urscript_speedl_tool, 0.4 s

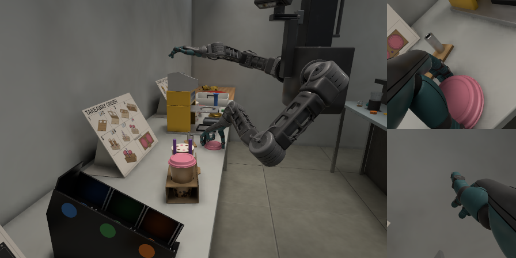R -83 71 1446, -71 70 3, -70 -71 3, 0, tips 54 105 72, 21 103 125, 0 88 123, -14 103 122. L 106 472 1249, -1 100 0, 92 1 -39, 88, tips 14 4 124, 24 -98 125, 6 -101 125, -10 -42 57. Camera 1246, 0 30 96, 100 0 0

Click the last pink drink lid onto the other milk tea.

speedl(in_tool([0.000, 0.000, 0.000, 0.00, 0.00, 0.00]), a=5) # right
rq_move(255) # right
set_thumb([0.000, 0.000, 0.000]) # right
set_index([0.000, 0.000, 0.000]) # right
set_middle([0.000, 0.000, 0.000]) # right
set_ring([0.000, 0.000, 0.000]) # right
speedl(in_tool([-0.098, -0.006, -0.095, -0.01, -0.01, -0.11]), a=5) # left
rq_move(62) # left
set_thumb([0.000, 0.000, 0.000]) # left
set_index([0.000, 0.000, 0.000]) # left
set_middle([0.000, 0.000, 0.000]) # left
set_ring([0.000, 0.000, 0.000]) # left
